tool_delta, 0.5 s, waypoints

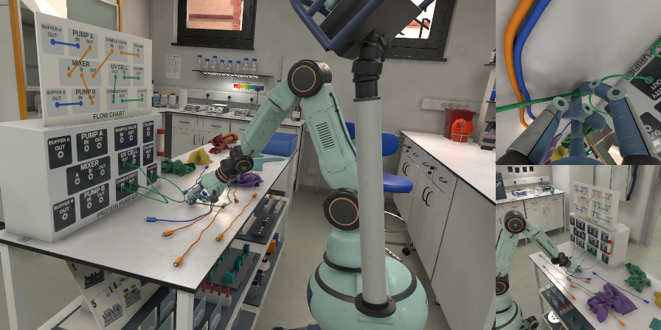R -164 445 1106, -65 74 18, -71 -68 20, 19, tips 0 29 102, 12 3 143, -11 2 143. Base. Camera 455, 2 25 97, 100 -8 0

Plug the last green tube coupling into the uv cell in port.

R532495436501500500485t500500500i480494488m519495488
